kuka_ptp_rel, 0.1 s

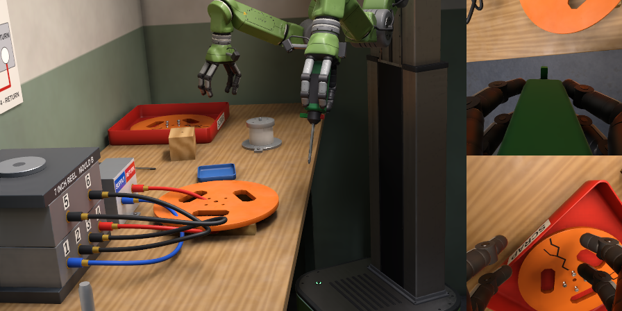R joints 8 -22 32 106 124 141 100, 402 -249 136, 12 -4 -99, 95 28 11, 75, tips 19 -46 147, 18 45 147, -18 45 147, -18 -45 147. L joints 42 -18 67 72 40 -118 49, 443 524 251, 31 28 -91, -56 -72 -42, 35, tips 19 25 146, 18 -26 146, -18 -25 146, -18 24 146. Torso joints 809. Base. Camera 1109 1875 617, -31 -90 -30, -93 35 -7

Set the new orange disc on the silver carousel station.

R: PTP_REL {A1 -4.44, A2 -0.07, A3 -0.13, A4 0.17, A5 -1.23, A6 1.14, A7 3.06}
L: GRIP(20.1)
